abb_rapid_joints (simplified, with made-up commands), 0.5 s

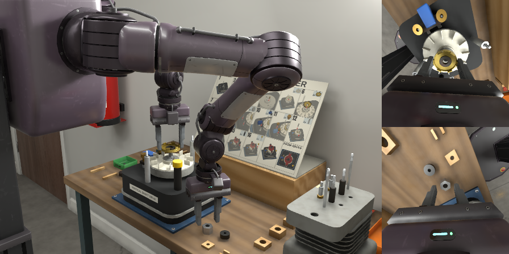R joints 85 44 -126 109 -52 -16 -91, 366 -204 43, 0 0 -100, -88 47 0, 42. L joints 101 11 -112 100 -69 6 58, 418 -3 192, 1 0 -100, 86 -51 0, 57. Torso joints 810. Base. Camera -332 -818 598, 68 66 -30, 70 -72 0
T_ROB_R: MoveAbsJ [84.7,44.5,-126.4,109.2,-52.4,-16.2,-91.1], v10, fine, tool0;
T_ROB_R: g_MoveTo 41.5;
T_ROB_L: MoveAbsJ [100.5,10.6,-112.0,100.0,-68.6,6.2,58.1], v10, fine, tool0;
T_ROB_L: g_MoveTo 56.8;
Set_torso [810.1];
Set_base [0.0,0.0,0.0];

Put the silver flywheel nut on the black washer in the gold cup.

T_ROB_R: MoveAbsJ [81.3,44.4,-124.6,106.6,-51.8,-16.6,-93.0], v30, fine, tool0;
T_ROB_L: MoveAbsJ [100.1,10.4,-112.3,99.5,-68.3,5.9,57.9], v10, fine, tool0;
T_ROB_L: g_MoveTo 48.2;
Set_base [0.0,-0.1,0.0];
